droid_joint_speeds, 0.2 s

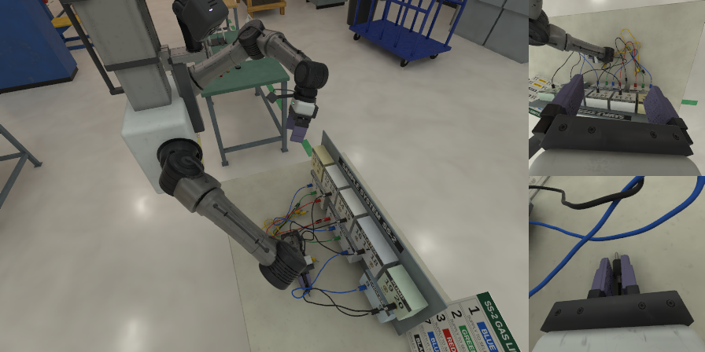R joints 57 49 -119 94 31 -102 -15, 354 -470 23, 3 -88 -46, -100 -4 0, 15. L joints 117 -3 -97 80 140 -79 64, 401 -165 524, -34 -21 -92, 17 94 -28, 94. Torso joints 510. Base. Camera 175 -768 1033, 13 66 -74, 96 -26 -6

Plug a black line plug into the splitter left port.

[0.04, -0.03, 0.05, 0.20, 0.05, -0.22, 0.04, 1.00, 0.00, 0.00, 0.00, 0.00, 0.00, 0.00, 0.00, 0.00, 0.000, 0.000, 0.000, 0.00]
